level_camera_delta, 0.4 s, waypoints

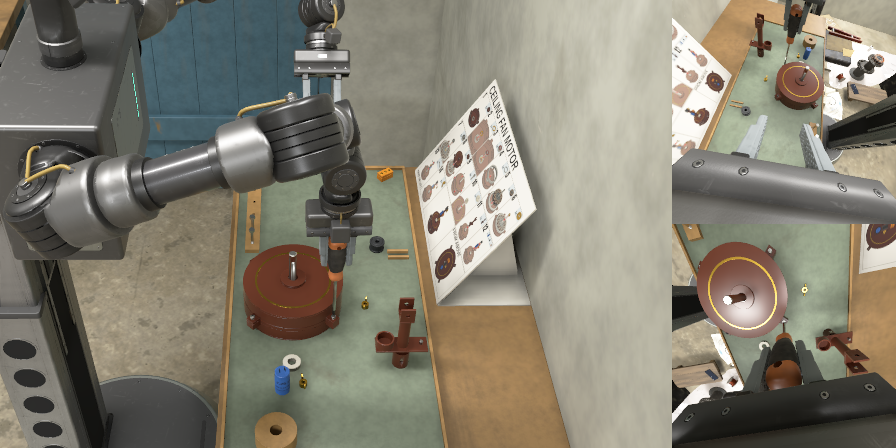R 39 1077 1058, 0 100 -1, 100 0 8, 33. L 8 1005 1393, 3 71 -71, -100 0 -5, 46. Base. Camera 1294, 2 69 73, 100 -4 0

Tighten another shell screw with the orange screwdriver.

R500500499500403500468 L500500500 B500500500
